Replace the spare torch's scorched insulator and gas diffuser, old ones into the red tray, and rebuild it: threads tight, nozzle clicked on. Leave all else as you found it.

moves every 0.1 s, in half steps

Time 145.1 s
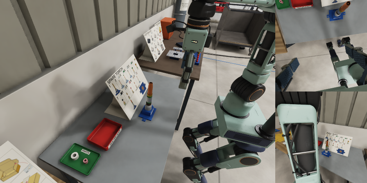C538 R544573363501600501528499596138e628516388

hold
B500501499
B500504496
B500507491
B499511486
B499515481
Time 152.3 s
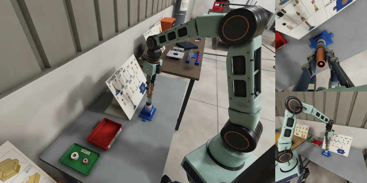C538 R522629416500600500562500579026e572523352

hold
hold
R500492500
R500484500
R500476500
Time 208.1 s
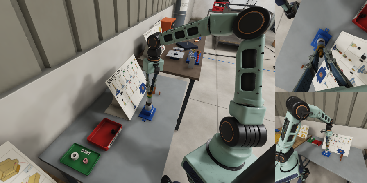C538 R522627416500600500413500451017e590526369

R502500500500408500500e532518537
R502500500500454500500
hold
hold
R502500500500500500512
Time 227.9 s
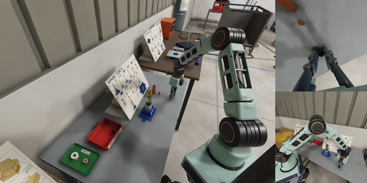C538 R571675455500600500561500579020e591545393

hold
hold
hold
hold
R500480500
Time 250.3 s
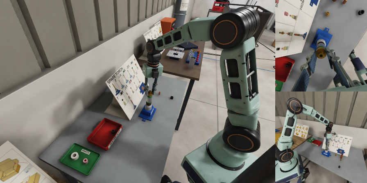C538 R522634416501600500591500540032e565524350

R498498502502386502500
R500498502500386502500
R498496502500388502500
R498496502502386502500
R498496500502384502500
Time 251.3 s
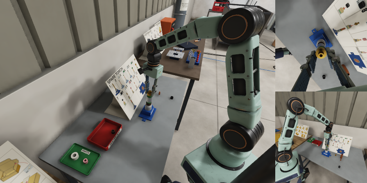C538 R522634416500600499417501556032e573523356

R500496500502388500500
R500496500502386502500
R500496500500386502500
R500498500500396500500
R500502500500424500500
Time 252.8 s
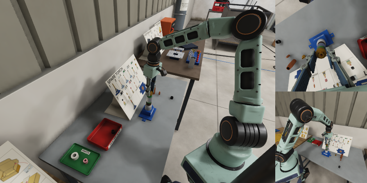C538 R522633416500600500441500419032e592529374

R500480500e506500500
R502458502500506500500e514498495
R504442506500534500500e507490482
R511440516500566500500
R519458535498590500500
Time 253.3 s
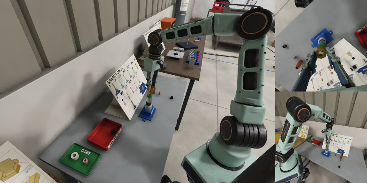C538 R523622418500600500423500436032e594527371

R532480559498606500500
R543502578498612500500
R547516582500610500500
R547536582502610500500
R541554572502608500500
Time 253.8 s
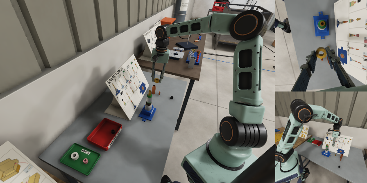C538 R533622435500600499403500522032e592529374

R532576557500610500500
R524588539502610500500
R513600521502612500500
R504602508500610500500
R500604502500610500500
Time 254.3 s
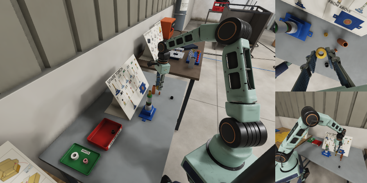C538 R541648446500600499480501598032e586536383

R498602500500608500500
R498594498500604500500
R500586500500596500500
R500568500502560500500
R500546498
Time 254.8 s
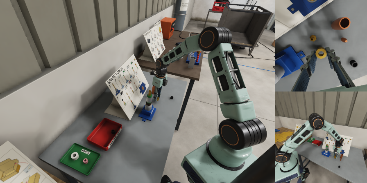C538 R540672446500600499561501580032e575545389

R500520498500502500500
R500506500500500500515
hold
hold
hold
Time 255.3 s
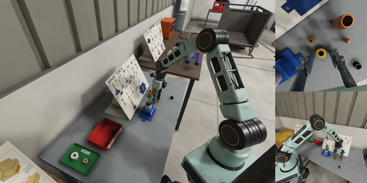C538 R540675446500600500561500579047e574546390

hold
hold
R500482500
R500460500
R500432500500500500503
R500414500
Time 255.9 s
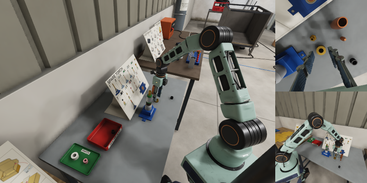C538 R540667446500600500561500579049e576542387

R500400500
R500396498
R498398492
R493398486
R485404473
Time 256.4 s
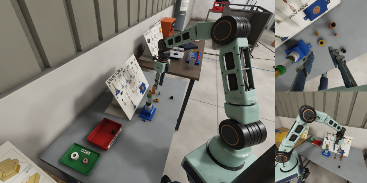C538 R540639445500600500561500579050e580532375

R474412457
R463432437
R455450426
R451470418
R450488416
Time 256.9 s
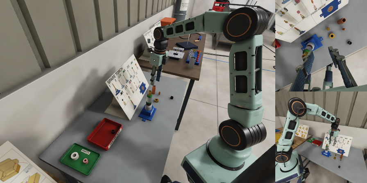C538 R529622428500600500562500579050e580524361

R459508430
R470526447
R483550471
R492564488
R498560498
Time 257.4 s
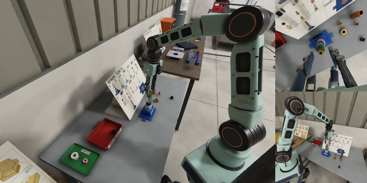C538 R522631416500600500562500579050e577523358

R500542502
R500522502
R500508500
hold
hold
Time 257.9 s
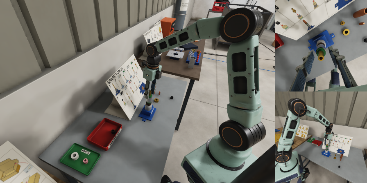C538 R522637416500600500561500579050e576524360

R500498500500500500472
hold
R500500500
hold
hold
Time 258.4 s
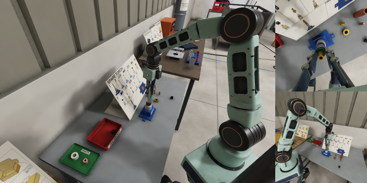C538 R522637416500600500561500579027e576524360

hold
hold
hold
R500480500
R502456500
R502432502
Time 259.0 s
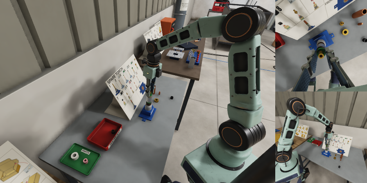C538 R522632416500600500561500579027e577523359

R506424506
R523440521
R542464536
R562490555
R577506569
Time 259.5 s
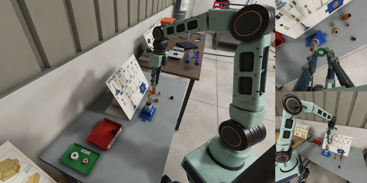C538 R531619424500600500562500579027e582522357

R579528569
R575544567
R562566557
R550586546
R533602531
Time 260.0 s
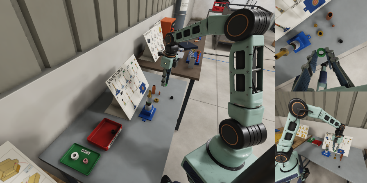C538 R549634439500600499561501579027e584526368

R519606517
R508610508
R500612502
R498604500
R498594498
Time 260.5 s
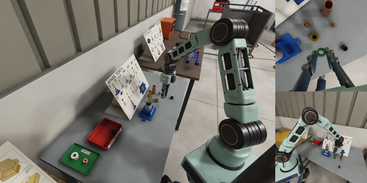C538 R552663442500600499561501579027e581536381

R500574498
R500548500
R500522500
R500506500500500500516
R498500500
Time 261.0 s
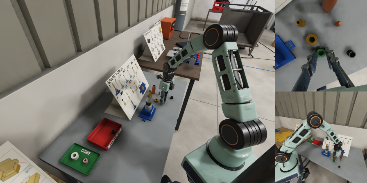C538 R552675442500600500561500579027e579541387

hold
hold
hold
hold
hold
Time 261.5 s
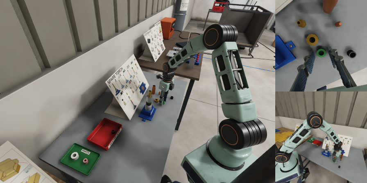C538 R552675441500600500561500579043e579541387

hold
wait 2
R500482500
R500460500500500500511
R502434500
R500414500
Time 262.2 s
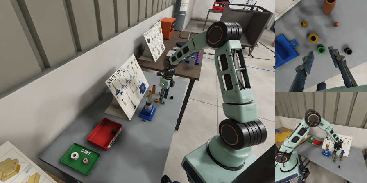C538 R552667442500600500561500579054e580537383

R500402498
R498396498500500500500
R494398492
R485402485
R471406475
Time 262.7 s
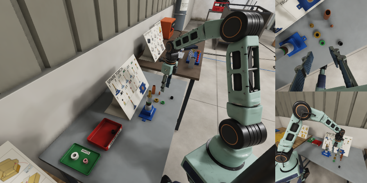C538 R550639440500600500561500579054e584527369

R460416464
R446432452
R436448443
R427466435
R427482435
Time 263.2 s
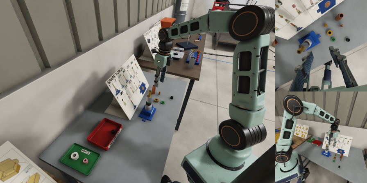C538 R535622427500600500562500579054e582522358

R433498441
R444516452
R463542470
R481564485
R494576494
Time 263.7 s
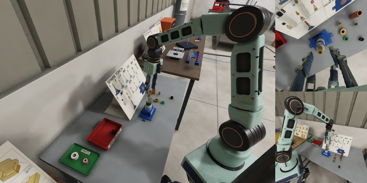C538 R522630416500600500562500579054e577523357

R500574498
R500562502
R500542502
R502522500
hold
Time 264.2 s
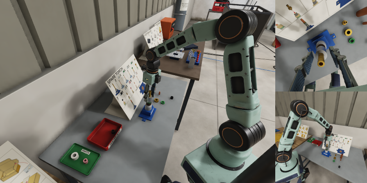C538 R522644416500600500561500579054e574526363

hold
hold
R500498500500500500473
hold
R498500500
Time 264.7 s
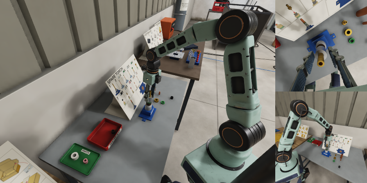C538 R522644416500600500561500579047e574526362

hold
hold
hold
R500500500500500500494
hold
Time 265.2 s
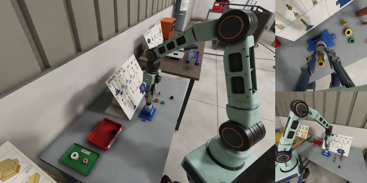C538 R522644416500600500561500579032e574526362

hold
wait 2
R500480500
R500456500
R500430500
R500416500
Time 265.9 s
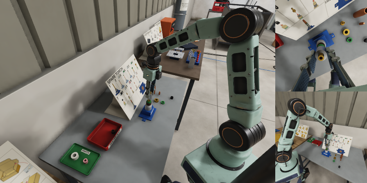C538 R522635416500600500561500579032e576524359

R502412502
R506418506
R519438523
R536466543
R555486566
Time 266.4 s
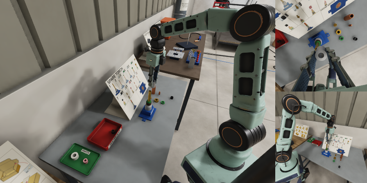C538 R526617421500600500561500579032e580522355

R565500579
R570512585
R572524585e516518549
R569536581
R565548577
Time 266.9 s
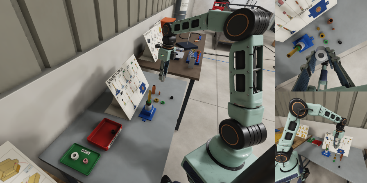C538 R543620440500600499562501579032e584526367

R557564570
R551578562
R540590550
R530598539
R521604527
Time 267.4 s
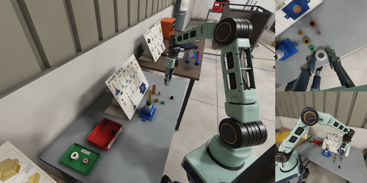C538 R558643457500600499561501579032e585536382

R515608517
R506604508
R500596502
R498574500
R500548500
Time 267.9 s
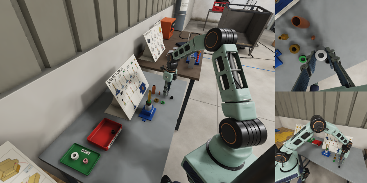C538 R560669460500600499561500579032e583546393

R500522500
R500508500500500500516
hold
hold
hold
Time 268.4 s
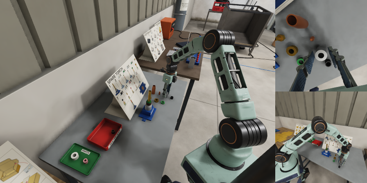C538 R560672460500600500561500579048e583548394

hold
hold
R500480500
R500456498
R498426498
R498408496
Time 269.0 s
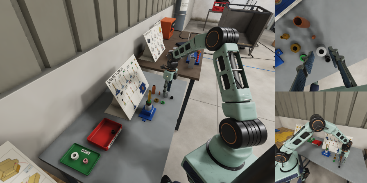C538 R560663460500600500561500579048e584544391

R492396490
R485394483500500500500
R477400471
R468408459
R456416446
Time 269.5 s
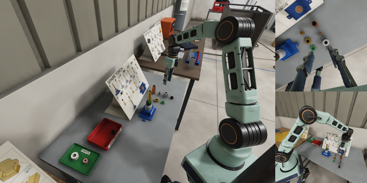C538 R556638455500600501562500579048e584532377

R447428436
R443448430
R435462423
R431476417
R431486419
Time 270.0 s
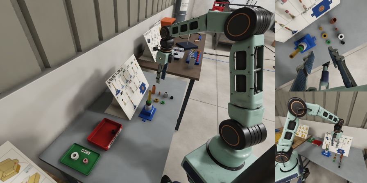C538 R538622434500600501561499579048e582524362

R433494419
R435502423
R447518438
R464538457
R481562479
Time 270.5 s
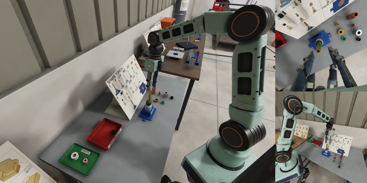C538 R523625417501600501562499579048e578522356

R494580492
R500586500
R500582502
R500566502
R500546500
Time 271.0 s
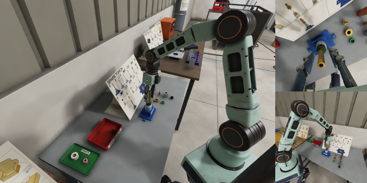C538 R522646416501600500561500579048e573527364

R500524500
hold
hold
R500498500500500500474
hold
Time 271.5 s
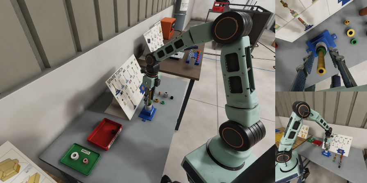C538 R522649416500600500561500579046e573527365

R500500500
hold
hold
hold
R500500500500500500494
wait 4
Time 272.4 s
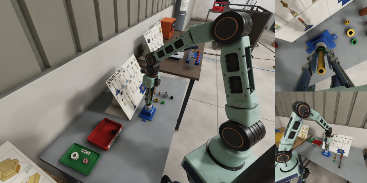C538 R522649416500600500561500579027e573527365

R500480500
R500458500
R502434500
R502422500
R500414500
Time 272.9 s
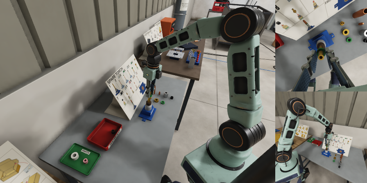C538 R522634416500600500561500579027e576524359

R502416500
R514428505
R533446515500500500500
R553472530
R578494541
